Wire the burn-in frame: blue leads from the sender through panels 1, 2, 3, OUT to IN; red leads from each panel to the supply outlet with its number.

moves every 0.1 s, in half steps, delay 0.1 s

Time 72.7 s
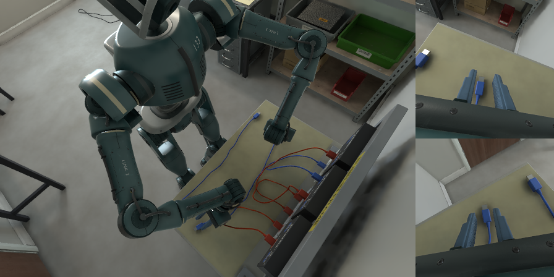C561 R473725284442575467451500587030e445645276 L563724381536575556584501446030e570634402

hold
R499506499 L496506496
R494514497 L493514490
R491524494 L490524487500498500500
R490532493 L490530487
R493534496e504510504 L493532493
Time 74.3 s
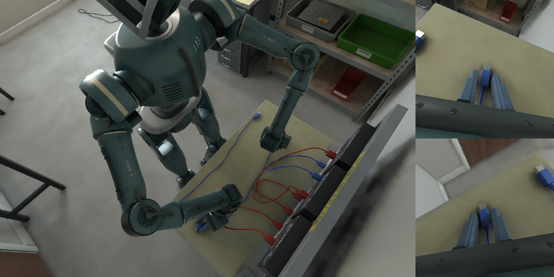C561 R471735283442575467450500587020e446650278 L561734379536575556585500447020e567643399

hold
hold
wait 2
R499490501500496500500 L497492500500504500500
R497478506500490500500 L496480501500508500500
R497468514500484500500 L494466506500516500500
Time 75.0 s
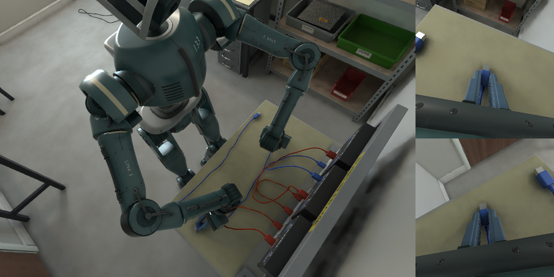C561 R471733283443575466448500586015e446649278 L560733379537575555583500445015e567643398

R499464521500476500500 L493458510500522500500
R503466525500470500500 L496460513501528501500
R504472530500466500500 L500466514503532500500
R509476531499464501500 L503470511501532499500
R512476531500464500500 L504472510500532500500
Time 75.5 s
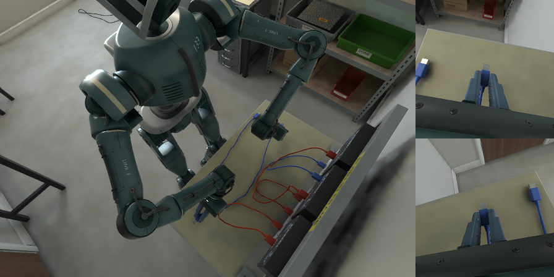C561 R472724289454575452428500569015e446644276 L559723382549575545567500426015e570635402

R516474530500464500500 L506476508501532501500
R520472525500464500500e524478504 L506478506501534501500
R526468522500464500500 L507476499500534500500e509486523
R530462518500464500500 L508476494500532500500e509490525
R535458515500464500500 L510476490500532500500e507480518
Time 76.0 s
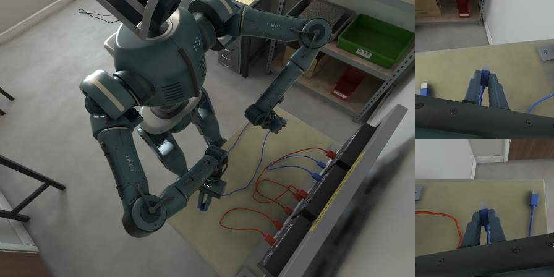C561 R477717296473575440409500541015e451640277 L561716383561575527541500409015e572628406

R542454511500464500500 L513476484501534499500e507482521
R550450510499464499500 L515474479501534499500e510490532
R555448507499464499500 L518472476500534500500e510492541
R561446504500464500500 L521468473501534501500e510488547
R565444502500462500500 L525464469501532501500e510488552
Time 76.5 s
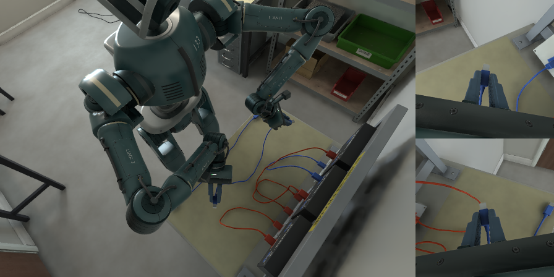C561 R491703299495575434400500507015e457629279 L566708378566575506509500400015e574624414

R568444500499462499500 L528462466500532500500e510488558
R572446498499464499500 L532460464500534500500e507492564
R575450498500464500500 L534460463500534500500e505500566
R578454498500464500500 L535456462500534500500e502490561
R576460497499464499500 L537456460500534500500
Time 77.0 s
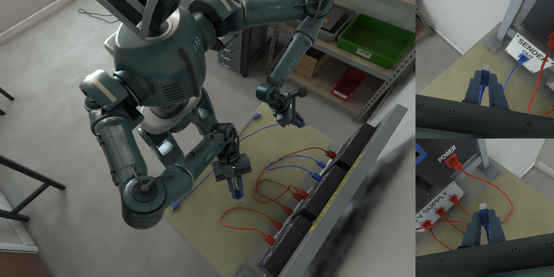C561 R510688299518575436404500472015e458616280 L574697368565575485477500403015e576622430

R576466497499462499500 L537456460500534500500
R578474498500462500500 L537458460501534501500
R576478500501464499500 L537458460501534501500
R575484498500464497500 L538458459500534500500
R572488495499464499500 L537460460500532500500
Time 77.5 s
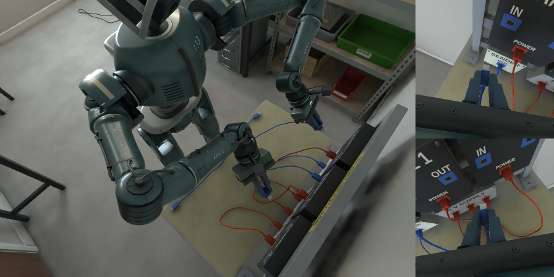C561 R532681298539575446419500441015e459610281 L585685357557575465447500415015e575615441

R564492493500470500500 L535468462500526500500
R554496488501480499500 L534478466500518500500
R538500487501488499500 L525488474500510500500
R521500490 L517496483500504500500
R508500494
